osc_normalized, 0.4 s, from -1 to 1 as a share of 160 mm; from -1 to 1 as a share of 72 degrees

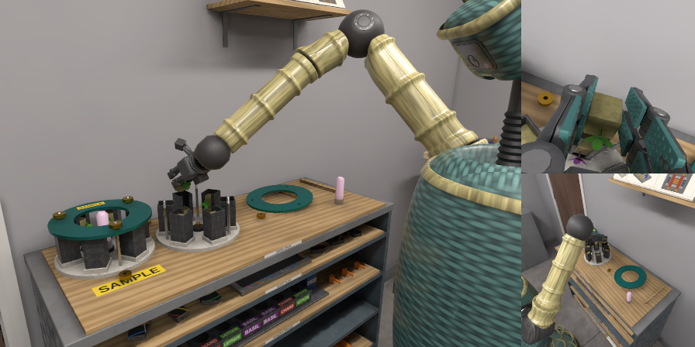R 855 -18 1049, 84 -26 -48, -22 -97 14, 35. Base. Camera 46 690 1362, 56 -78 -28, -81 -59 0

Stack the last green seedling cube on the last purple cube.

[-0.006, -0.002, -0.055, 0.000, 0.000, 0.000, 0.44, 0.000, 0.000, 0.000]
